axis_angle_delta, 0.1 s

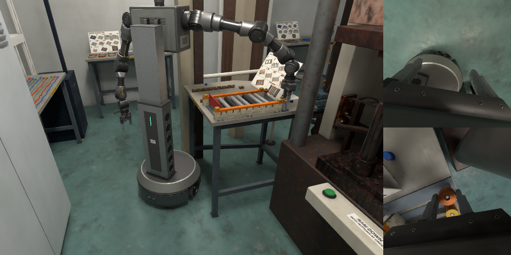R 186 -844 941, 0 1 -100, -84 -54 -1, 39. L -22 384 562, 0 0 -100, 98 18 0, 110. Base. Camera -1402 -974 1549, 78 41 -48, 45 -89 -2

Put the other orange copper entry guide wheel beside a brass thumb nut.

right position: 0.0 0.0 -0.5; rotation: 0.50 -0.47 0.73 0.1; gripper: 2.9
left position: 0.0 0.0 0.0
